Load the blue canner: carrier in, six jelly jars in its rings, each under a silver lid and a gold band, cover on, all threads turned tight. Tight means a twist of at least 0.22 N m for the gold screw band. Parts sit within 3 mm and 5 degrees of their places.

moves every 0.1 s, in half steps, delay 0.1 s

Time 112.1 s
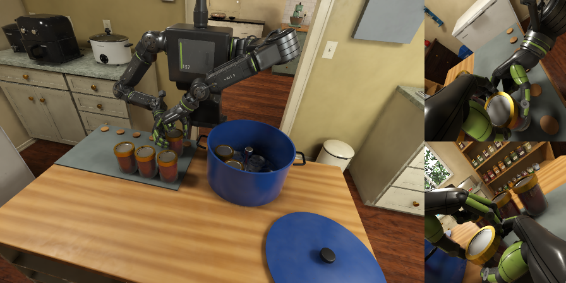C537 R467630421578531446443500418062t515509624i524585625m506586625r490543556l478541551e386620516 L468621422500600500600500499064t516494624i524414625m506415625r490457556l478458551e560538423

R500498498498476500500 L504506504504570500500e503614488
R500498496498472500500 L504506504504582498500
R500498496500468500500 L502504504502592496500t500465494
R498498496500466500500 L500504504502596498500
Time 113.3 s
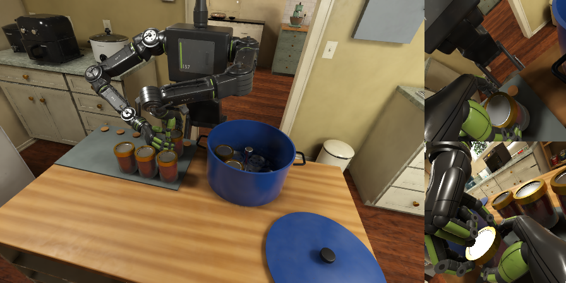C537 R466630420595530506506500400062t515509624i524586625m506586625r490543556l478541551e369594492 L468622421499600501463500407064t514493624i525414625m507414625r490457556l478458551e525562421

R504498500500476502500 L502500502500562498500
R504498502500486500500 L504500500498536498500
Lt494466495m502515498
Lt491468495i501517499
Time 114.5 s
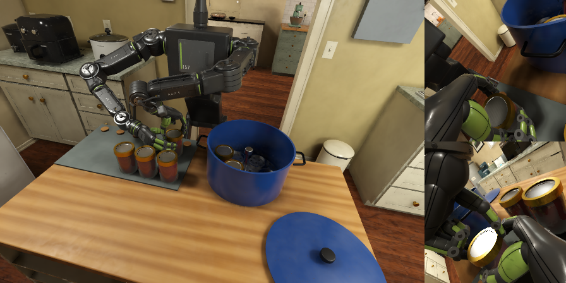C537 R466629420593531521522500402072t516504625i524591625m506590625r490543556l478541551e370589485 L469622421500600500425500434063t508492624i524416625m507413625r490457556l478458551e518561423

R477498516500538500500t499490499i500507500m500507500r500498507l501498506 L512440499500492500500t507463494
R473496518500544500500t499499500 L518424499500478502500e526458492
R473498518500546500500r500500503l500500503 L524420496500472502500e530450492
R469498516500548502500r500500502l500500502 L528418492500462500500t507464494i498516499e536454494
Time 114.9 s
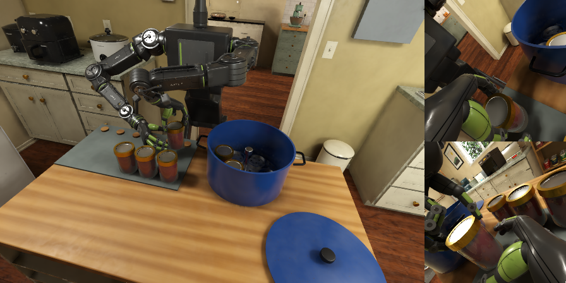C537 R461629422595530494493500400093t515492624i524600625m506600625r490541563l479539557e367595499 L471609420500600500432500427063t510493624i525416625m507413625r490457556l478458551e521555422

R455498513500548502500r500500502 L533410490500442500500e554460492
R441496512500550500500 L539400487500426502500e572456493
R428494509500552498500r500500502l501500501 L553394486500412502500t505463493i497517498m499519496e598452497
R418494505500552498500 L571396487500404500500e625452508
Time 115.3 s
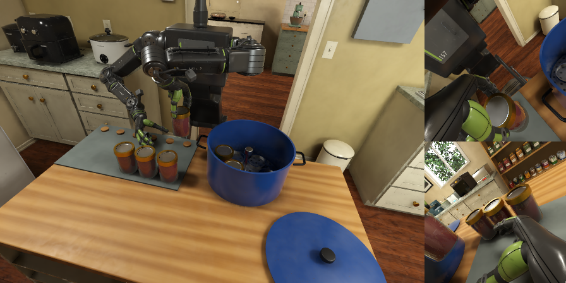C537 R449629423586531460458500409093t515493624i524601625m506600625r490541565l478539559e371605521 L478590417500600500471500404064t513493624i525415626m507413626r490457556l478458551e534545420

R414494504500550500500 L598414489500398500500t505462493i497518498m499520496e656462522
R412494504500550500500 L620442492500398502500e679480542
R416494498498550500500e547534549 L632466495502398502500t504464493i498517498m500519496e685494566
R421494485498546500500e548538525 L636480499502398500500e676504588
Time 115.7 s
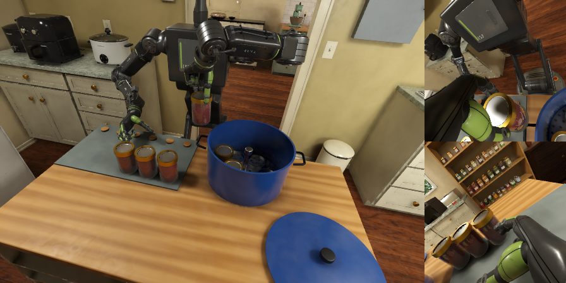C537 R429627423566531432428500431093t515493624i524601625m506600625r490541566l479540559e378610538 L500575415500600499544500410063t515493624i524415626m506414626r490457556l478458551e566538425

R447496453500532500500e530538472 L632488499502398500500e659516606
R476500417500514500500e515538423 L624492500500398500500e638524615
R509508401e523542400 L596514498500414500500t503466494i498516498m500518496e601532602
R536514405500502498500e538544403 L562544498502436500500e567536576
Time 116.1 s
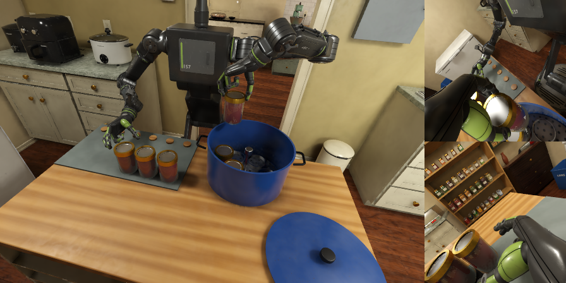C537 R420627410552531420416500445093t515493624i524601625m506600625r490541566l479540559e385617534 L527573415499600500594500465063t516493624i524415625m506414626r490457556l478458551e601540446

R543510429 L530580500502464500500t502467495m500517497e537540544
R533504454500500500500 L510608501500488498500t501468495i498515499e519538521
R517500479 L500624504m500516497e511532509
R506498494 L496622504e502528498
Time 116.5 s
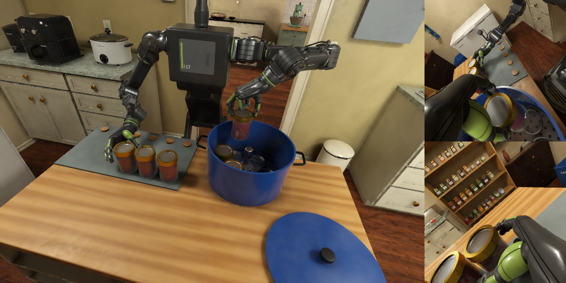C537 R427629395551531420416500446093t515493624i524601625m506600625r490541566l479540559e392624517 L533593414500600501599500487064t516493625i524415625m506414626r490457556l478458551e611549458

R500498502 L498596504t501467495e500522496
L498564504498500500500
L498532504
hold
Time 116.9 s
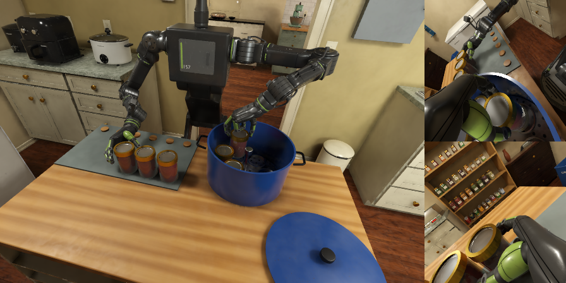C537 R428629395552531420416500446093t515493624i524601625m506600625r490541566l479540559e393625516 L533613414500600500599500486064t516493625i523415625m506414626r490457556l478458551e611554457

hold
Lt500466494i499516498m500517496
hold
hold
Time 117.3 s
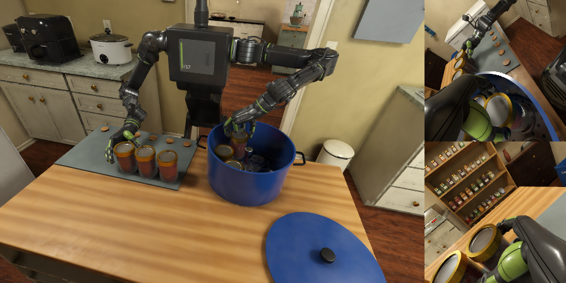C537 R428629395552531420416500446093t515493624i524601625m506600625r490541566l479540559e393625516 L533613414500600500599500487064t515493624i524415625m506414625r490457556l478458551e611554457

hold
L498492500t502467495i498515499
hold
L498494502
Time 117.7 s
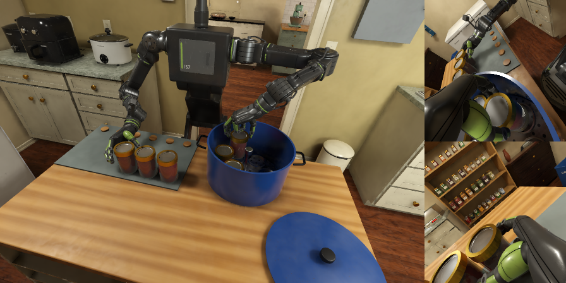C537 R428629395552531420416500446093t515493624i524601625m506600625r490541566l479540559e393625516 L533613414500600500599500487064t515493624i524415625m506414625r490457556l478458551e611554457

hold
Lt502466494i498516499
Lt502464493i498517498m500519496
Lt502463493
